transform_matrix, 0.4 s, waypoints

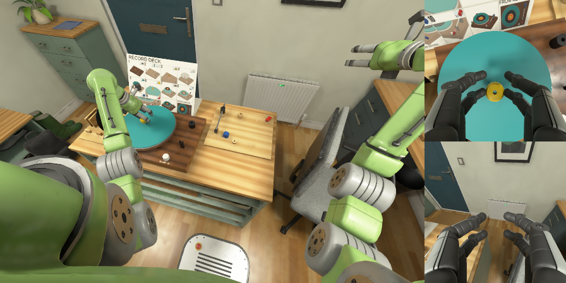R 727 -303 452, 87 20 -45, 22 -98 0, 30, tips 18 -23 147, 18 23 147, -18 23 147, -18 -23 147. L 562 477 150, 35 -10 -93, -26 -96 1, 30, tips 18 23 146, 18 -23 146, -18 -24 147, -18 24 147. Base. Head 15 54. Camera 105 19 709, 57 15 -81, 26 -97 0
right matrix: 0.441 0.222 0.870 0.727 0.102 -0.975 0.197 -0.303 0.892 0.002 -0.452 0.452; gripper: 0.030; thumb: 0.018 -0.023 0.147; index: 0.018 0.023 0.147; middle: -0.018 0.023 0.147; ring: -0.018 -0.023 0.147
left matrix: 0.898 -0.265 0.350 0.562 -0.245 -0.964 -0.102 0.477 0.365 0.006 -0.931 0.150; gripper: 0.030; thumb: 0.018 0.023 0.146; index: 0.018 -0.023 0.146; middle: -0.018 -0.024 0.147; ring: -0.018 0.024 0.147
base: 0.000 0.000 0.000
head: 0.260 0.942

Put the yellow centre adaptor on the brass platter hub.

right matrix: 0.441 0.222 0.870 0.727 0.101 -0.975 0.197 -0.304 0.892 0.001 -0.452 0.452; index: 0.018 0.023 0.146; middle: -0.018 0.023 0.146
left matrix: 0.900 -0.257 0.351 0.562 -0.237 -0.966 -0.100 0.475 0.365 0.007 -0.931 0.147; thumb: 0.018 0.023 0.147; middle: -0.018 -0.011 0.143; ring: -0.018 0.012 0.144
